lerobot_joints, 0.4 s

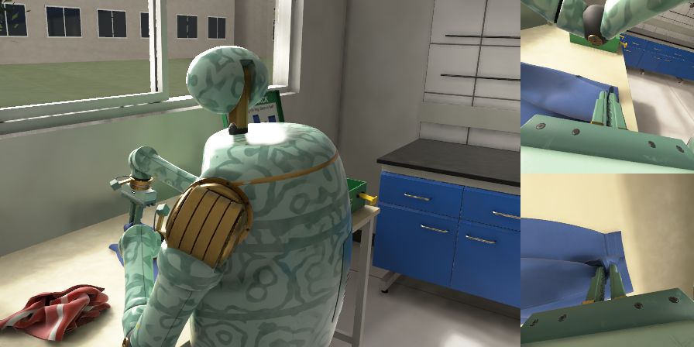R joints 32 42 1 87 88 -130 -19, 497 -489 96, 18 -1 -98, 88 -45 17, 10. L joints 29 -8 -60 97 91 -78 -29, 225 -250 141, -41 -84 -34, -90 44 0, 5. Torso joints 339. Base. Camera -129 936 684, 15 -95 -27, -99 -16 3
{"right_j1.pos": 32.4, "right_j2.pos": 42.3, "right_j3.pos": 1.2, "right_j4.pos": 87.0, "right_j5.pos": 87.9, "right_j6.pos": -130.1, "right_j7.pos": -19.2, "right_grip.pos": 9, "left_j1.pos": 28.7, "left_j2.pos": -8.2, "left_j3.pos": -59.7, "left_j4.pos": 96.7, "left_j5.pos": 90.6, "left_j6.pos": -77.9, "left_j7.pos": -28.5, "left_grip.pos": 4, "t1.pos": 339.4, "forward.pos": 0.0, "left.pos": 0.0, "turn_left.pos": 0.0}

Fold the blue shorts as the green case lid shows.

{"right_j1.pos": 34.9, "right_j2.pos": 41.8, "right_j3.pos": -6.1, "right_j4.pos": 87.7, "right_j5.pos": 81.9, "right_j6.pos": -133.8, "right_j7.pos": -15.2, "right_grip.pos": 5, "left_j1.pos": 28.5, "left_j2.pos": -7.9, "left_j3.pos": -59.5, "left_j4.pos": 96.3, "left_j5.pos": 91.0, "left_j6.pos": -77.8, "left_j7.pos": -29.3, "left_grip.pos": 6, "t1.pos": 339.5, "forward.pos": 0.0, "left.pos": 0.1, "turn_left.pos": 0.0}
